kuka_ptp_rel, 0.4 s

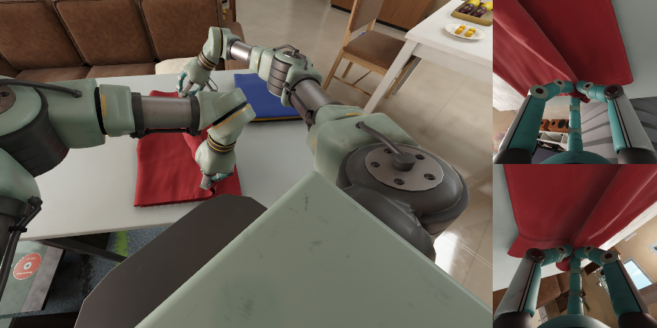R joints 74 37 -71 45 -90 72 87, 713 -289 48, 39 55 -74, 22 72 65, 2, tips 0 -12 145, 5 5 143, -6 5 144. L joints 98 -22 -106 91 -120 107 -44, 343 -151 52, 16 24 -96, -49 -82 -29, 4, tips 0 11 144, 8 -5 144, -9 -5 144. Torso joints 251. Base. Head -41 56. Camera 79 -50 524, 42 -37 -83, -66 -75 0

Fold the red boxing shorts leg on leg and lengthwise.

R: PTP_REL {A1 -0.72, A2 0.83, A3 0.20, A4 0.41, A5 0.35, A6 -0.05, A7 -1.36}
R: GRIP(0.0)
L: PTP_REL {A1 -1.57, A2 0.14, A3 0.58, A4 0.12, A5 -0.55, A6 -1.45, A7 1.17}
L: GRIP(0.0)
